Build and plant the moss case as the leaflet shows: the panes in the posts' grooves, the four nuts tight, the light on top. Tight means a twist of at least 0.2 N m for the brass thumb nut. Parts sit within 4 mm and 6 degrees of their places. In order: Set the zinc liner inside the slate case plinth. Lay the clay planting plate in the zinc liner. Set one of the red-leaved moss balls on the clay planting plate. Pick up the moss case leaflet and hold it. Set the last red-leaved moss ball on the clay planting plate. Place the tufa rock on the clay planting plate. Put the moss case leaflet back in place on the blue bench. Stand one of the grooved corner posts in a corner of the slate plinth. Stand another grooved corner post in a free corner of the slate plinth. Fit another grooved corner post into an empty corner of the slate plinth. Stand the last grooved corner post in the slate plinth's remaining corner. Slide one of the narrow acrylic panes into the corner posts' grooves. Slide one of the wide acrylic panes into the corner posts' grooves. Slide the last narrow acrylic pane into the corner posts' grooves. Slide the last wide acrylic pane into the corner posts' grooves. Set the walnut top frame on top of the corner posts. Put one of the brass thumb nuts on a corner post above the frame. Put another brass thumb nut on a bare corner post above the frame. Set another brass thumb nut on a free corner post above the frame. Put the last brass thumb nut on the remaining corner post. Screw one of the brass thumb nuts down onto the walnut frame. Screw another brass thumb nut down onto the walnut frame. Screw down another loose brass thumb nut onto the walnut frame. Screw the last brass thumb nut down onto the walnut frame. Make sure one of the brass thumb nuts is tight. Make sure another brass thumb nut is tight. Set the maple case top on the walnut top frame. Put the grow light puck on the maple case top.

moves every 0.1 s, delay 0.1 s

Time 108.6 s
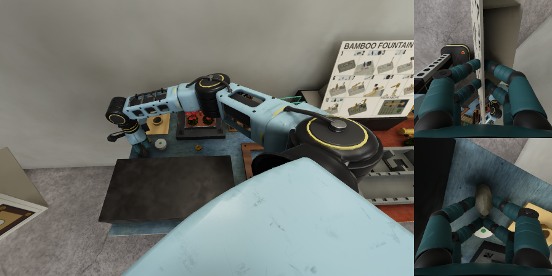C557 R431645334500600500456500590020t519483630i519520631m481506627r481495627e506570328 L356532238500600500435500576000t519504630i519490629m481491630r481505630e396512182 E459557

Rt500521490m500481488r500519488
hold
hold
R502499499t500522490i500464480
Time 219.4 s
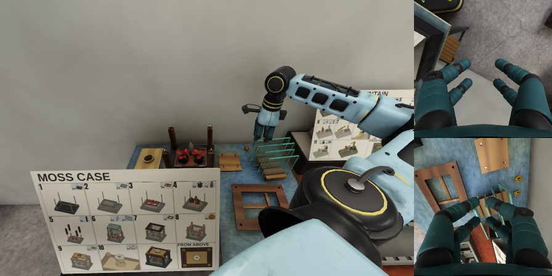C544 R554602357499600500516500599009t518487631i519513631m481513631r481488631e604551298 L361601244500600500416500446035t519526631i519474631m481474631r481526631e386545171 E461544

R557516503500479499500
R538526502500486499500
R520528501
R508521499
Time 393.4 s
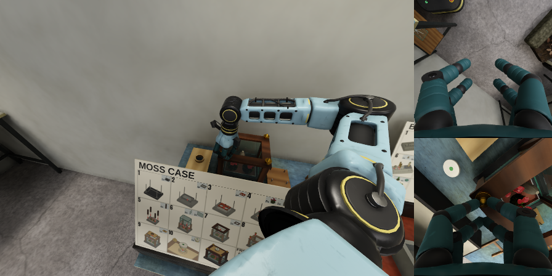C544 R518623353499600502576500565010t516488629i519513629m481505630r481495630e588555322 L361601245500600501416500446035t519526631i519474631m481474631r481526631e386545173 E461544

R501496502t503497501i500499500m500507500r500492500
R501492502t503492502i500507502m500515502r500485502
R501488501t503491502i500508502m500514502r500486502
R501486499t501494501
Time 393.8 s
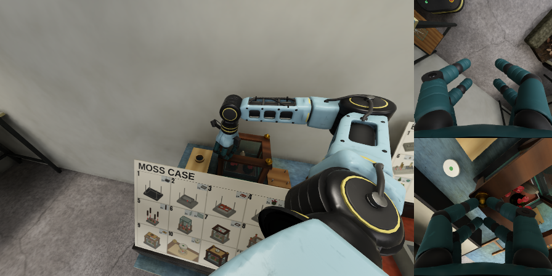C544 R518622352500600500576500564013t518485630i519513629m481510630r481490630e588554321 L361601244500600500416500446035t519526631i519474631m481474631r481526631e386544172 E461544

R501489498t500498500
Rt500501500i500501500
Rt500501500
hold
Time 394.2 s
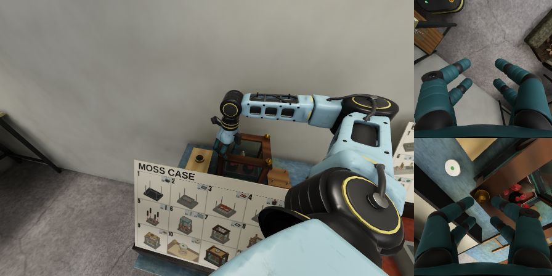C544 R519619352500600500577500564025t519479631i519520631m481520631r481480631e588554321 L361601244500600500416500446035t519526631i519474631m481474631r481526631e387545172 E461544

hold
hold
R502487499500498500500t500495500i500505500m500505500r500495500
R503475500500494499500
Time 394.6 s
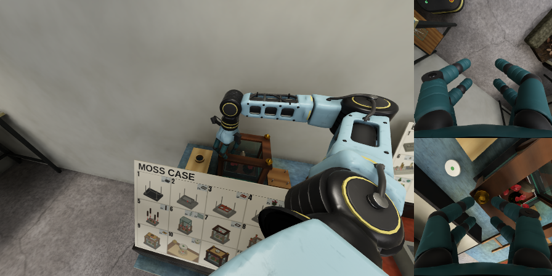C544 R519619352500600500577500564024t519480631i519520631m481520631r481480631e588554320 L361601244500600500416500446035t519526631i519474631m481474631r481526631e387545171 E461544

R510467505499478498500
R518469509498460497500
R525478514497444495500
R528487516497436494500
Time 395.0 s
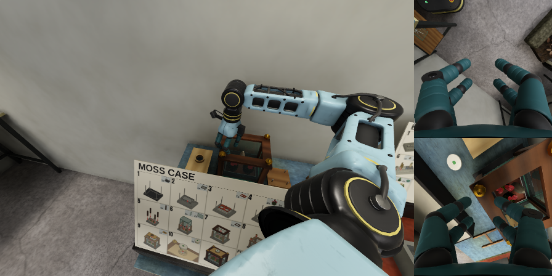C544 R521610354502600499562500578034t519475631i519525631m481525631r481475631e589553320 L361601244500600500416500446035t519526631i519474631m481474631r481526631e387545171 E461544

R529495516498432493500
R530498516500430493500
R530499516501430493500
R531500516502430493500
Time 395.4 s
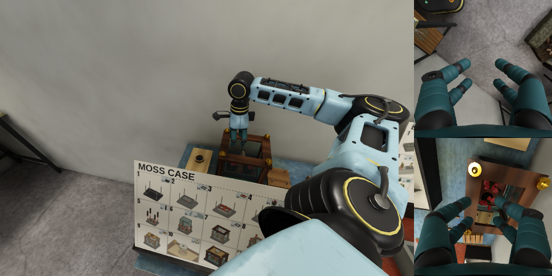C544 R530607359508600501494500600034t519475631i519525631m481525631r481475631e591554318 L361601244500600500416500446035t519526631i519474631m481474631r481526631e387545171 E461544

R531500516504430494500e516510482 Le499500501
R531500516505429495500e518512477
R530499515506429496500e519516473
R530500515506429496500
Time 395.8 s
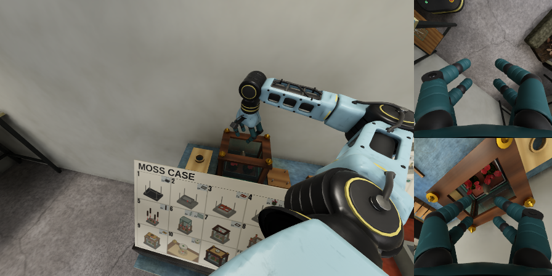C544 R540607365509599512425499566034t519475631i519525631m481525631r481475631e596556312 L361601244500600500416500446035t519526631i519474631m481474631r481526631e387545171 E461544

R531500515507430497500
R532501516507430499500
R532500517507430500500e513512473
R533500517507430501500e508511481
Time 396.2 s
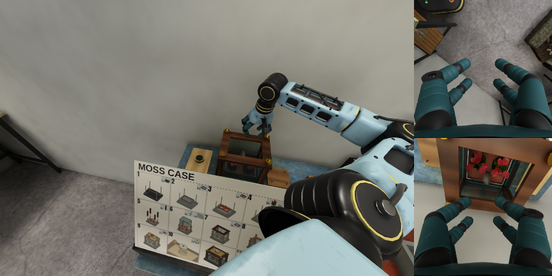C544 R550607370498598522400499493034t519475631i519525631m481525631r481475631e602561302 L361601244500600500416500446035t519526631i519474631m481474631r481526631e386545171 E461544

R532502517506429503500e504507490
R532505517506430504500e499502502
R530514517505434505500e495498511
R526523515504441505500e491497519
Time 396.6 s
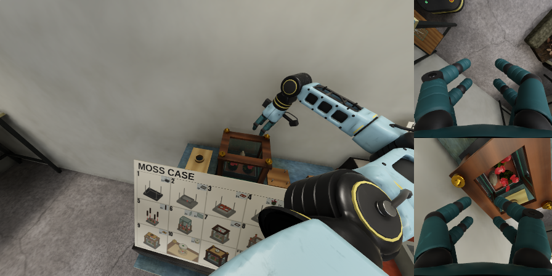C544 R559608376477596518435499424034t519475631i519525631m481525631r481475631e604564298 L361601244500600500416500446035t519526631i519474631m481474631r481526631e386544172 E461544

R519530510503458503500e492496517
R511531505502476501500
R505529501
R502524499501497500500
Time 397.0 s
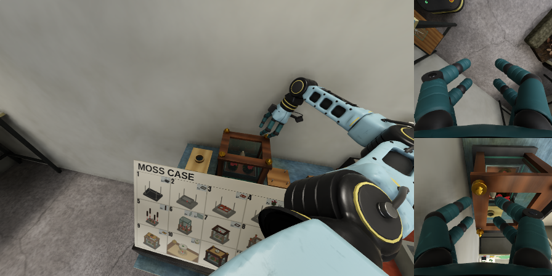C544 R566616380466594505482499402034t519475631i519525631m481525631r481475631e602563302 L361601244500600500416500446035t519526631i519474631m481474631r481526631e386544171 E461544

R500515499
hold
R500502499
hold
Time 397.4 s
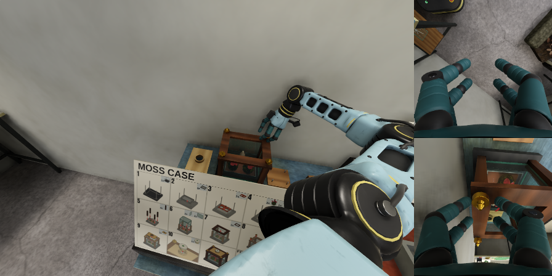C544 R566622380466594505485500401034t519475631i519525631m481525631r481475631e601562303 L361601244500600500416500446035t519526631i519474631m481474631r481526631e386545171 E461544

hold
hold
R500499501500502500500t500512500i500488500m500488500r500512500
R500499502501504500500t500506498i500490497m500490497r500510497
R500499502501508500500t500514494i500478491m500478491r500522491
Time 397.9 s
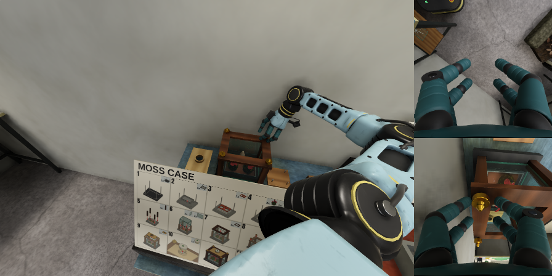C544 R566623380466594505485500401030t519477631i519523631m481523631r481477631e601562303 L361601244500600500416500446035t519526631i519474631m481474631r481526631e386544171 E461544

R500499501500513500500t500520490i500470483m500471483r500530483
R500498502500521500500t500516494i500475488m500481490r500520490
R501498503500530500500t500508497i500485494m500498499r500502499
R502498503501543500500m500499500r500501500e507506485
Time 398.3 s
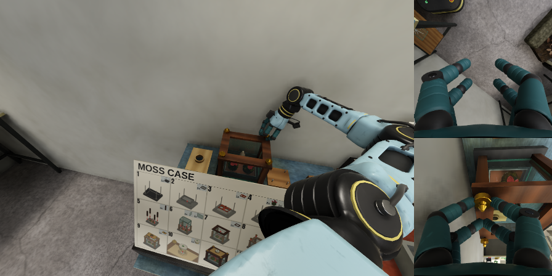C544 R566623381467594509472500404020t519482629i519518630m481506625r481495625e602562302 L361601244500600500416500446035t519526631i519474631m481474631r481526631e386544171 E461544

R504498504501554500500t500510496i500481492m500495498r500505497
R505498504501561500500t500513495i500477489m500491495r500510495
R506498503501565501500t500516494i500474487m500487493r500513493e504500491
R507498502501566501500t500518492i500471484m500484491r500516491e501499498
